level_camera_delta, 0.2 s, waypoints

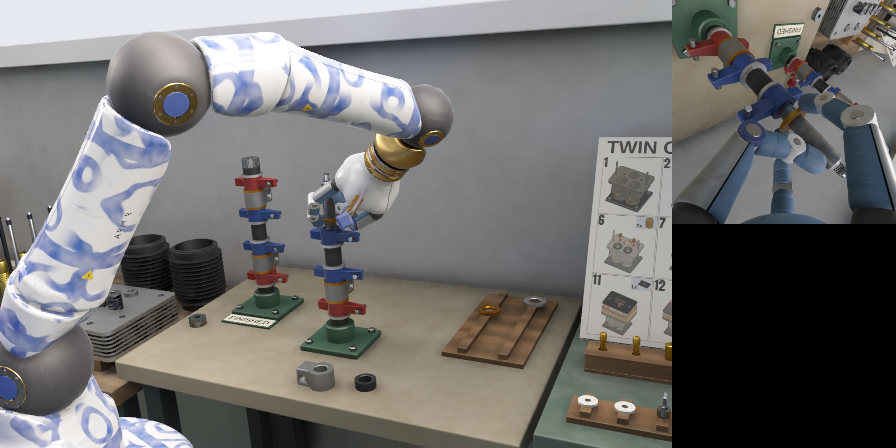R -25 287 980, -47 66 58, -43 -75 50, 38, tips 0 28 102, 21 12 147, -26 12 148. Base. Camera 1268, -2 28 96, 100 9 0

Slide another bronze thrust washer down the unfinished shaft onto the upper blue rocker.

R500510499500500500485t500501501i493499498m507499498 B500500500
